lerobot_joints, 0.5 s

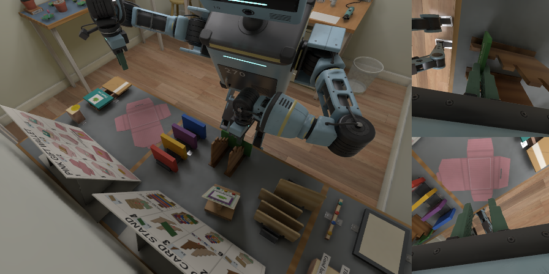R joints 155 76 -93 113 -69 115 73, 380 -409 300, 0 0 -100, -52 -85 0, 28. L joints 114 30 -88 125 86 -93 -4, 372 81 81, 0 0 -100, 99 -16 0, 4. Torso joints 373. Base. Camera 890 211 785, -54 -29 -79, -44 90 -3
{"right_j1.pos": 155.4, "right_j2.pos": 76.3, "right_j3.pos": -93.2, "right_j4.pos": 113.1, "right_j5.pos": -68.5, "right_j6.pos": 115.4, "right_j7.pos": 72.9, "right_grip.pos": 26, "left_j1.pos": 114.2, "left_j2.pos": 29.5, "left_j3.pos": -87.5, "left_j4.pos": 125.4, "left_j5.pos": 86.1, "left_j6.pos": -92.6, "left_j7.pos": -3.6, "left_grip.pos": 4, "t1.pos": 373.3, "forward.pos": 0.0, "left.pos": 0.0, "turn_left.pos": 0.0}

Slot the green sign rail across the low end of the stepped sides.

{"right_j1.pos": 155.5, "right_j2.pos": 76.2, "right_j3.pos": -93.2, "right_j4.pos": 113.0, "right_j5.pos": -68.5, "right_j6.pos": 115.5, "right_j7.pos": 72.9, "right_grip.pos": 26, "left_j1.pos": 114.2, "left_j2.pos": 29.5, "left_j3.pos": -87.4, "left_j4.pos": 125.6, "left_j5.pos": 86.1, "left_j6.pos": -92.7, "left_j7.pos": -3.4, "left_grip.pos": 20, "t1.pos": 373.1, "forward.pos": 0.1, "left.pos": 0.1, "turn_left.pos": 0.0}
